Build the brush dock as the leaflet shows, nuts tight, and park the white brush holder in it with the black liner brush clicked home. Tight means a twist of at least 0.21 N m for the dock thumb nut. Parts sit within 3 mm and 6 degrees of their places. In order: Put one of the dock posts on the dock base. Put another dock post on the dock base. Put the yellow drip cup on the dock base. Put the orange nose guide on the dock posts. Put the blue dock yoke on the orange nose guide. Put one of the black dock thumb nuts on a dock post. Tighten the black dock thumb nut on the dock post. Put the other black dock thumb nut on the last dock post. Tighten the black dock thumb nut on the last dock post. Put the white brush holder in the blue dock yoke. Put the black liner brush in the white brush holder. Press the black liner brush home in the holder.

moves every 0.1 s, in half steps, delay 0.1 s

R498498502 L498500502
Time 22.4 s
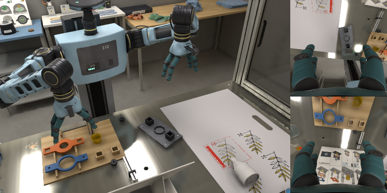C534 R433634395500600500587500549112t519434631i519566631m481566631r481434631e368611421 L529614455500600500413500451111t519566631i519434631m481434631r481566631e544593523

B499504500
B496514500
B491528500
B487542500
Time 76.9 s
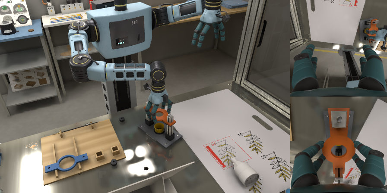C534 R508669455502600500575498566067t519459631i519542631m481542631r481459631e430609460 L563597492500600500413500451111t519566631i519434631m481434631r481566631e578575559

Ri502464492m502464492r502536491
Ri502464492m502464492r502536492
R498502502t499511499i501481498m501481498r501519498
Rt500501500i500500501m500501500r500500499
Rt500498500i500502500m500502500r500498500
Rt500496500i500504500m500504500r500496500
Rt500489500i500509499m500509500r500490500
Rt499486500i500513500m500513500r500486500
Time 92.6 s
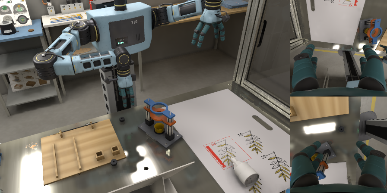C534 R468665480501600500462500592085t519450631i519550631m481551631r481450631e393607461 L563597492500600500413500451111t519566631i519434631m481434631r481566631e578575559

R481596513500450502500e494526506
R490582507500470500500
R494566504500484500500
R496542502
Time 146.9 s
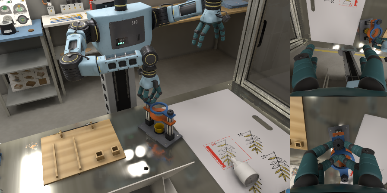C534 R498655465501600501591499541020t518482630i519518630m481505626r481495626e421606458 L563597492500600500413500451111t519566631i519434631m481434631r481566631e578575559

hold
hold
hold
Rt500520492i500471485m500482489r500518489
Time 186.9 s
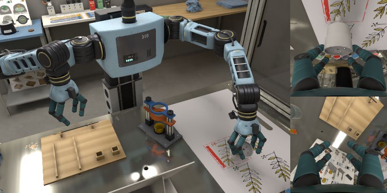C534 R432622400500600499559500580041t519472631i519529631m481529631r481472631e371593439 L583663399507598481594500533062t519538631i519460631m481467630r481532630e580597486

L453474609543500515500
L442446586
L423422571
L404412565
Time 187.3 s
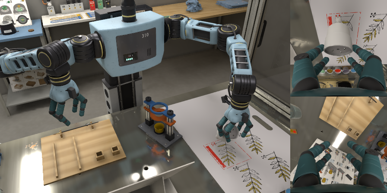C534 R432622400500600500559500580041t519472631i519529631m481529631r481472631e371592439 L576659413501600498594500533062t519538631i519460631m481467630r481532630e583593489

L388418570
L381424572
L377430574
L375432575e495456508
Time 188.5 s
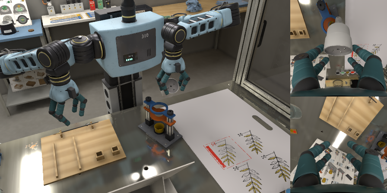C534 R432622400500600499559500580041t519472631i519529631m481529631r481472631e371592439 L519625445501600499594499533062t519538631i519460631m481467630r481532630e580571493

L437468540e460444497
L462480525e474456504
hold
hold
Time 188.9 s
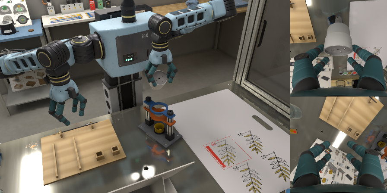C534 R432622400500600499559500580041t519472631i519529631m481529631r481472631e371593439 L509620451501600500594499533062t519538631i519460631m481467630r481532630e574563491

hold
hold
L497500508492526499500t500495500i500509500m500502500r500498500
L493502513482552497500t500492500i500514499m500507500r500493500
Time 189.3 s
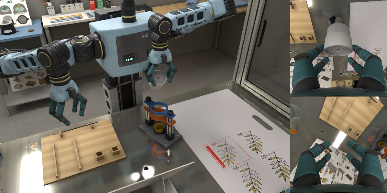C534 R432622400500600499559500580041t519472631i519529631m481529631r481472631e371592439 L509620451501600500594500533062t519538631i519460631m481467630r481532630e574563492

L493504515472574498500i500515498m500508499r500492499
L493504515468582500500t500490499i500516498m500508499r500492499
L495504512468584502500
L497504512468584506500
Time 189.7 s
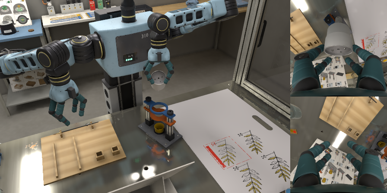C534 R432622400500600499559500580041t519472631i519529631m481529631r481472631e371592439 L508621452498599483599501489060t519538631i519461631m481475630r481524629e578565495

L497504510469584510500
L499504510469584514500
L499504510471584516500
L499504510473584520500
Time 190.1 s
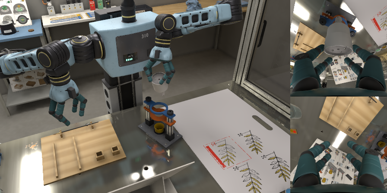C534 R432622400500600499559500580041t519472631i519529631m481529631r481472631e371592439 L507622453480594472584501445060t519538631i519461631m481476630r481523629e587572501

L499504508477584522500
L499504508480582525500
L498506506482578525500
L498506506484572525500
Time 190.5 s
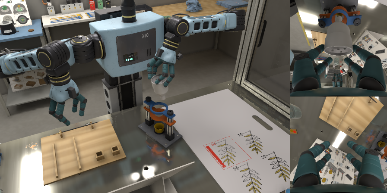C534 R432622400500600499559500580041t519472631i519529631m481529631r481472631e371592439 L506622454456587476550501414060t519538631i519461631m481476630r481523629e594585508

L498506506489562523500
L498504506493550518500e507536508
L498502504497532512500
L498500504
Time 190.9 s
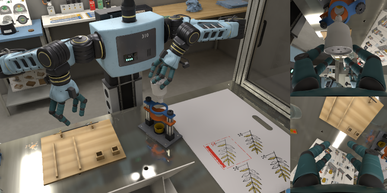C534 R432622400500600499559500580041t519472631i519529631m481529631r481472631e371592439 L505623455442580486524501403060t519538631i519461631m481476630r481523629e595591510

hold
hold
L500498504498500500500
hold
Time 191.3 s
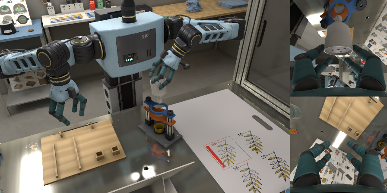C534 R432622400500600499559500580041t519472631i519529631m481529631r481472631e371593439 L505623455440579489520501402060t519538631i519461631m481476630r481523629e595592510

hold
L502512502498500506500
L504524502497500510500
L504530502497500510500
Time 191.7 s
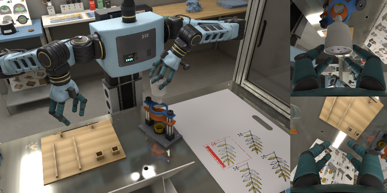C534 R432622400500600499559500580041t519472631i519529631m481529631r481472631e371593439 L505624455439578488520500402060t519538631i519461631m481476630r481523629e596592510

L504532504
L502542504
L502554504
L502564502
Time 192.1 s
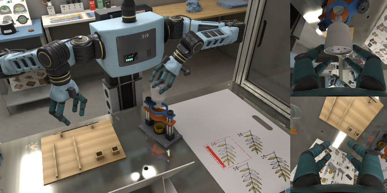C534 R432622400500600499559500580041t519472631i519529631m481529631r481472631e371593439 L505631455436576487520500402060t519538631i519461631m481476630r481523629e597597513

L502570504
L502570504
L502570504
L502558504
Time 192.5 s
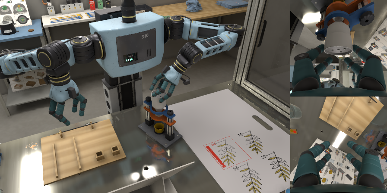C534 R432622400500600499559500580041t519472631i519529631m481529631r481472631e371593439 L505641455436576487520500402060t519538631i519461631m481476630r481523629e597601514

L500546504
L500528504
hold
hold
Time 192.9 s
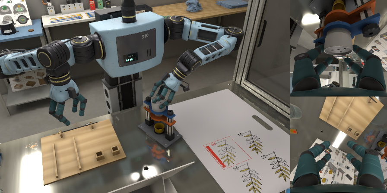C534 R432622400500600499559500580041t519472631i519529631m481529631r481472631e371593439 L505648455436576487520500402060t519538631i519461631m481476630r481523629e596605514

hold
Lt500492499i500512499
Lt500497500i500504500
Lt500501500i500499500m500499500r500501500
Lt500503500i500497500m500496500r500503500
Lt500505500i500495500m500494500r500506500
L500500502t500516500i500484500m500477502r500524502
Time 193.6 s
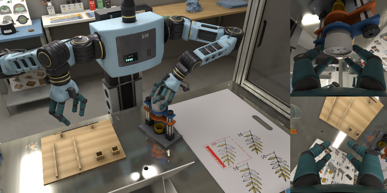C534 R432622400500600499559500580041t519472631i519529631m481529631r481472631e371593439 L505648455436576487520500402066t518541631i519458631m481473630r481525629e596605514

Lt500513500i500488500m500478501r500524501
Lt500506500i500495500m500481501
Lt500499500r500510500
Li500503500
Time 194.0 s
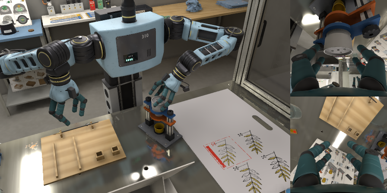C534 R432622400500600499559500580041t519472631i519529631m481529631r481472631e371593439 L505648455436576487520500402088t518552631i519448631m481453631r481547631e596605514

L500494502
L500468502i500501500
L508438505500500498500
L537422520499500492500
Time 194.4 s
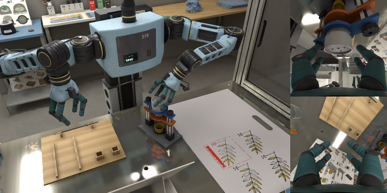C534 R432622400500600499559500580041t519472631i519529631m481529631r481472631e371593439 L505646455436576487520500402084t518551631i519450631m481450631r481550631e596605514

L573420535501500486500
L608436549505500480500
L630450557506500476500
L641464563508502469500e509466606
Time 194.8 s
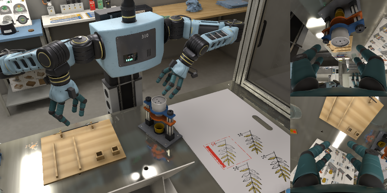C534 R432622400500600499559500580041t519472631i519529631m481529631r481472631e371593439 L520634461444582487520499402084t518550631i519450631m481450631r481550631e599597526

L643472563508502465500
L643476563510502463500
L643478563509500461500
L645478564509500459500
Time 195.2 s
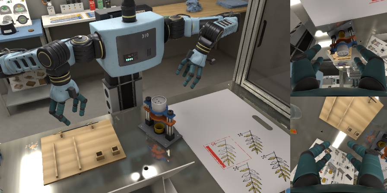C534 R432622400500600499559500580041t519472631i519529631m481529631r481472631e371592439 L540630469458590490520499402084t518550631i519450631m481450631r481550631e600594539

L645478564509500459500
L645478564509500459500
L645478564511500461500
L643478565510500463500
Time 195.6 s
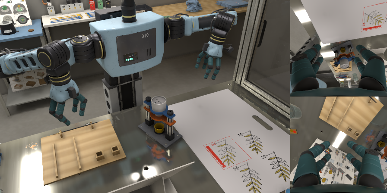C534 R432622400500600499559500580041t519472631i519529631m481529631r481472631e371592439 L566626480480598494520498402084t518550631i519450631m481450631r481550631e597593555

L636480561510500467500
L624482556508500473500
L608484549507500478500
L587488542505500484500
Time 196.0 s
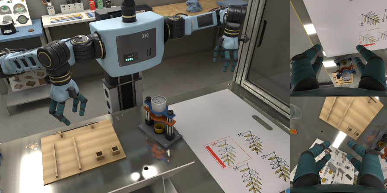C534 R432622400500600499559500580041t519472631i519529631m481529631r481472631e371592439 L585624488493600498520499402084t518550631i519450631m481450631r481550631e594593561

L568490534503500488500
L544494521503500492500
L523496512
hold
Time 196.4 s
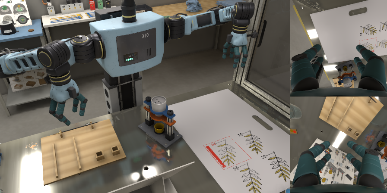C534 R432622400500600499559500580041t519472631i519529631m481529631r481472631e371592439 L596622493499600500520500402084t518550631i519450631m481450631r481550631e593593565

L502500502500500498500
hold
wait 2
B497501500
B487503500
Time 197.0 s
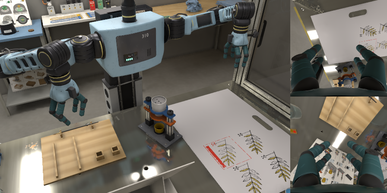C534 R432622400500600499559500580041t519472631i519529631m481529631r481472631e371592439 L596622493500600500520500402084t518550631i519450631m481450631r481550631e593593565

B474507500
B461510500
B450513500
B442515500
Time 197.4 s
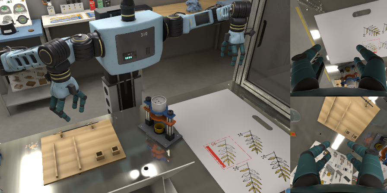C534 R429622411500600500559500580041t519472631i519529631m481529631r481472631e366592454 L593622505500600500520500402084t518550631i519450631m481450631r481550631e588593581

B439516499
B439516499
B443515500
L500500498 B450513500
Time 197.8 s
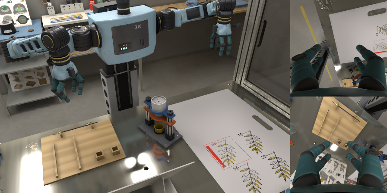C534 R422622434500600499560501580041t519472631i519529631m481529631r481472631e361592473 L587622527500600500520500402084t518550631i519450631m481450631r481550631e583593599

B460510500
B472507500
B486504500
hold
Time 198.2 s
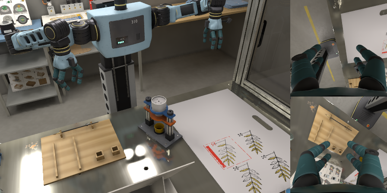C534 R417622452500600499559501580041t519472631i519529631m481529631r481472631e357592490 L582622546500600499520499402084t518550631i519450631m481450631r481550631e579593616

hold
hold
hold
hold
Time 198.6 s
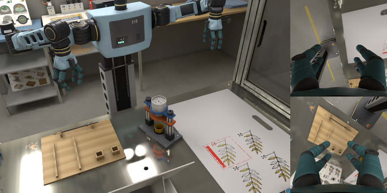C534 R418622451500600500560500580041t519472631i519529631m481529631r481472631e357592491 L582623544500600500520500402084t518550631i519450631m481450631r481550631e578593617

hold
hold
hold
R503526508500492500500t500505500i500491500m500491500r500509500 L483506479500508500500t500508500i500492500m500492500r500508500
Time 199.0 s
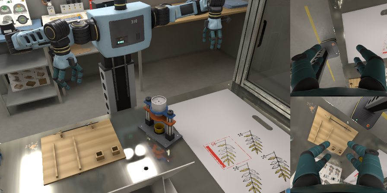C534 R417622452500600499560501580041t519472631i519529631m481529631r481472631e357592491 L582622545500600500520500402084t518550631i519450631m481450631r481550631e578593617

R505552518500482500500i500489500m500489500r500510500 L463512458500520500500
R510586525500464500500t500505500i500494500m500494500r500506500 L441520432500536500500
R514606529500450500500t500505500i500495500m500496500r500504500 L428524413500548500500
R516622531500436500500t500505500m500498500r500503500 L419528397500562500500
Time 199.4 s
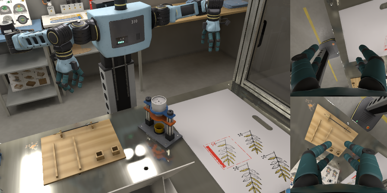C534 R418629454500600499553501585028t519477631i519520631m481520631r481479631e355592493 L578624540500600500511500401098t518558631i519443631m481444631r481557631e581593612

R518628535500428500500t500508497i500488496m500488496r500512496 L415530391498572500500
R519632537500422498500t500502500i500499500m500498500r500501500 L413530392498580500500
R519630539502418498500t500509497i500487495m500487495r500513495 L413530396498584502500e507506371
R517628539500422498500t500497502i500503502m500503502r500497502 L415530397498584502500e500506376
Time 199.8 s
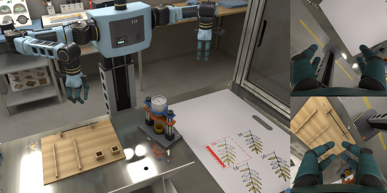C534 R422652459499600500513500599015t519483630i519514629m481514629r481486629e354593495 L563629521501600501469501405100t518558631i519442631m481443631r481558631e586594588

R517622537500428498500t500498501i500504502m500504502r500496502 L419530399498586502500e490504376
R516610533500440498500 L419530399498586500500
R514596529500452500500 L419528397498586500500
R512578523500466500500 L417530395498586500500
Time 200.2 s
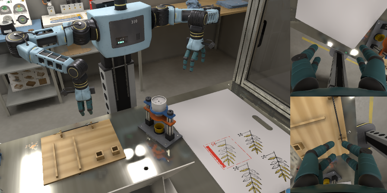C534 R424669464500600500478500598017t519482631i519516631m481516631r481484631e356595492 L552633506500600501434501425100t518558631i519442631m481443631r481558631e584595573

R507560520498476500500 L415530393496584500500
R505538514i500501500m500501500 L415530395496578500500
L419528401496570500500
L428526411496558500500
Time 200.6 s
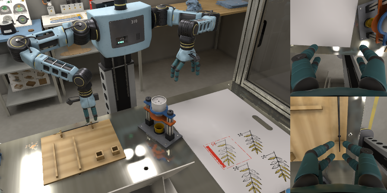C534 R426681467500600500462500593019t519482631i519518631m481518631r481483631e358598489 L537639487500600501405500467100t518558631i519442631m481443631r481558631e575597549

R500500502 L437524422498546500500
L450518437498534500500
L461514451498524500500
L476508470496514500500
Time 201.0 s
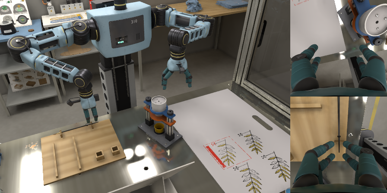C534 R426681467500600500462500592020t519482631i519518631m481518631r481483631e358598489 L528642475500600501400500490100t518558631i519442631m481443631r481558631e567597540

hold
hold
hold
hold
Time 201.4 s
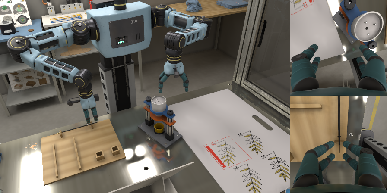C534 R426681467500600500462500592020t519482631i519518631m481518631r481483631e358598489 L525644471500600500400500497100t518558631i519442631m481443631r481558631e564598536

hold
R500514504500498500500
R500528506
R500540506
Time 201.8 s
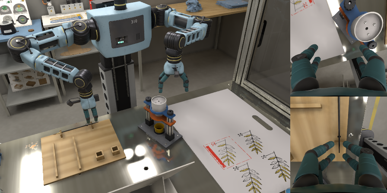C534 R426683467500600500461500592020t519482631i519518631m481518631r481483631e358599488 L525644471500600500400500497100t518558631i519442631m481443631r481558631e564598536

R500540506
R502534504500500498500
R500526504
hold
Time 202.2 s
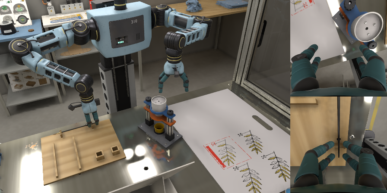C534 R426688467500600500461500592020t519482631i519518631m481518631r481482631e359601487 L525644471500600500400500497100t518558631i519442631m481443631r481558631e564598536

R500506502500500500500
hold
hold
hold
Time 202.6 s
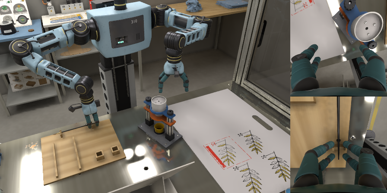C534 R426690467500600500461500592020t519482631i519518631m481518631r481482631e360601487 L525644471500600500400500497100t518558631i519442631m481443631r481558631e564598536

Rt500505500i500495500m500495500r500505500
hold
Rt500505500i500495500m500495500r500505500
Rt500505500i500495500m500495500r500505500
Rt500505500i500495500m500495500r500505500
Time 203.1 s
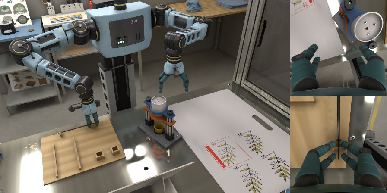C534 R426690467500600500461500592010t519487631i519513631m481513631r481487631e360601487 L525644471500600500400500497100t518558631i519442631m481443631r481558631e564598536

Rt500505500i500495500m500495500r500505500
Rt500505500i500495500m500495500r500505500
Rt500501500i500499500m500495500r500505500
Rt500503499i500495498m500495498r500505498
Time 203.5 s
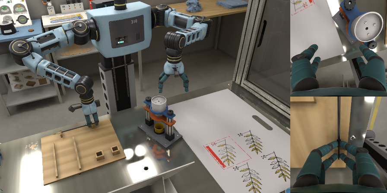C534 R426690467500600500461500592002t519492632i519510632m481509632r481491632e360601487 L525644471500600500400500497100t518558631i519442631m481443631r481558631e564598536

Rt500505497i500490495m500491495r500509495
R500498502r500508495
R500492502i500491496m500492496
R500488502i500492497
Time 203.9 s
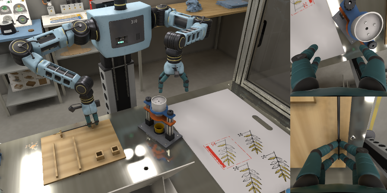C534 R426690467500600500461500592000t519492631i519508631m481508631r481492631e360601487 L525644471500600500400500497100t518558631i519442631m481443631r481558631e564598536

Rm500493497
hold
hold
hold
R502480502
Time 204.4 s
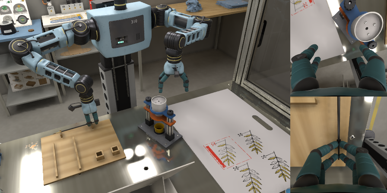C534 R426688467500600500461500592000t519492631i519509631m481508631r481492631e359601487 L525644471500600500400500497100t518558631i519442631m481443631r481558631e564598536

R502458502502500496500
R508428501509500481500
R514410501516500465500
R524396496523500450500e464454559
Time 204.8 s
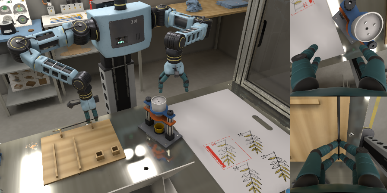C534 R427680467508600504461500592000t519492631i519509631m481508631r481492631e356596491 L525644471500600500400500497100t518558631i519442631m481443631r481558631e564598536

R532390494526498440500e470464558
R540388491528500434500e475478552
R545392491528500432500
R551398491527500430500
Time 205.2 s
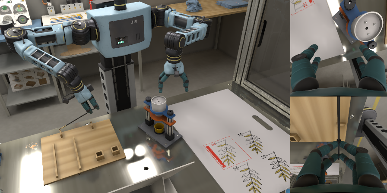C534 R432665467535592516460499592000t519492631i519509631m481508631r481492630e353592498 L525644471500600500400500497100t518558631i519442631m481443631r481558631e564598536

R555404490529500430500
R559412488529500430500
R563420488530500432500
R569426487528500432500
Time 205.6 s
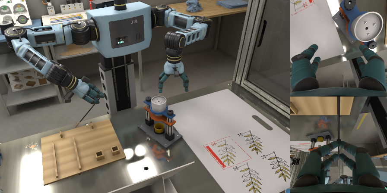C534 R443648465568566531460499592000t519492631i519509631m481508631r481492630e352592500 L525644471500600500400500497100t518558631i519442631m481443631r481558631e564598536

R577430487528500432500
R583420486528500432500
R589408486528500436500
R593394486526502440500
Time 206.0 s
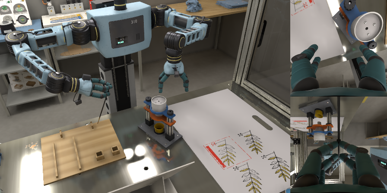C534 R454637463585537538459500591000t519492631i519509631m481508631r481492630e354595495 L525644471500600500400500497100t518558631i519442631m481443631r481558631e564598536

R597384485522502446500
R595380488519502457500
R595378488516500467500
R597380487511500479500
